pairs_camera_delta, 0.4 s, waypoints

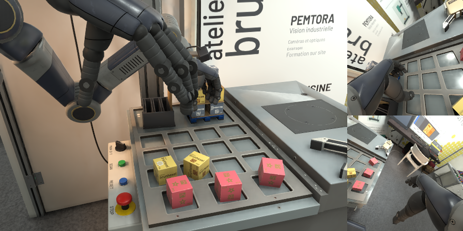R -45 -22 309, 2 90 44, 100 0 -5, 96, tips 15 -12 123, 21 106 124, 4 106 125, -13 107 122, -28 104 102. L 89 -36 763, 3 90 44, -81 28 -52, 58, tips 15 -10 125, 21 -83 125, 4 -83 126, -13 -84 122, -28 -85 110. Base. Camera 1157, -2 -90 -44

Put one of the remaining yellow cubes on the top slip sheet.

R: position x=+0 y=+0 z=+0 rotation rx=+0.1 ry=+0.0 rz=-0.1 | L: position x=-26 y=+119 z=-105 rotation rx=-0.1 ry=-12.1 rz=-5.6 grip=-1 thumb thumb_x=+0 thumb_y=+0 thumb_z=+0 index index_x=+0 index_y=+0 index_z=+0 ring ring_x=+0 ring_y=+0 ring_z=+0 little little_x=+0 little_y=+0 little_z=+0 | base forward=+0 left=+0 turn_left=+0.0
